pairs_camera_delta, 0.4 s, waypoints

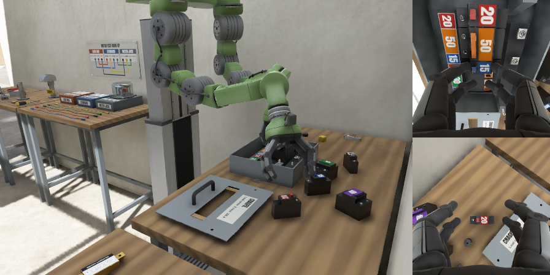R 220 93 784, 11 96 -27, -99 8 -11, 85, tips 19 -50 146, 18 51 146, -18 50 147, -18 -50 147. L 260 29 1127, 4 95 30, 81 15 -56, 35, tips 18 25 147, 18 -26 147, -18 -16 144, -18 16 145. Base. Camera 485, -4 -95 -32

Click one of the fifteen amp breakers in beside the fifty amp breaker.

R: position x=+1 y=+12 z=+4 rotation rx=-0.1 ry=+0.0 rz=+0.0 grip=+1 thumb thumb_x=+0 thumb_y=+0 thumb_z=+1 index index_x=+0 index_y=+0 index_z=+1 middle middle_x=+0 middle_y=+0 middle_z=+0 ring ring_x=+0 ring_y=+0 ring_z=+0 | L: position x=+0 y=+0 z=+0 rotation rx=+0.1 ry=+0.0 rz=-0.1 grip=-14 thumb thumb_x=+0 thumb_y=+1 thumb_z=+0 index index_x=+0 index_y=+1 index_z=+0 middle middle_x=+0 middle_y=+0 middle_z=+0 ring ring_x=+0 ring_y=+0 ring_z=+0 | base forward=+0 left=+0 turn_left=+0.0
